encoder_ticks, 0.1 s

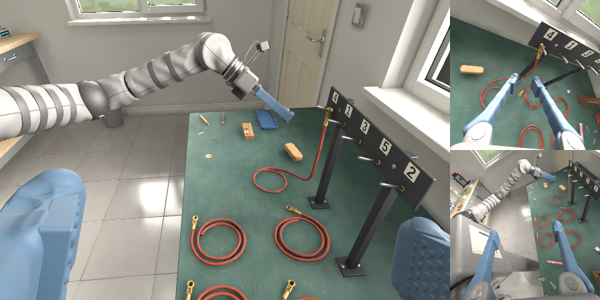R joints 59 46 16 137 -102 129 -7, 288 -202 1293, 29 80 -53, 83 -49 -28, 124. L joints 62 39 -46 85 -121 72 -16, 726 166 1049, 52 -59 -62, -54 -79 29, 30. Camera 247 -234 1373, 46 66 -59, 81 -58 -1
2719,2572,2235,3605,886,3520,1970,124,2755,2496,1520,3010,675,2865,1871,30

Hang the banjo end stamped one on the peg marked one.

2719,2571,2236,3605,887,3519,1970,124,2788,2428,1492,2929,644,2854,1871,30
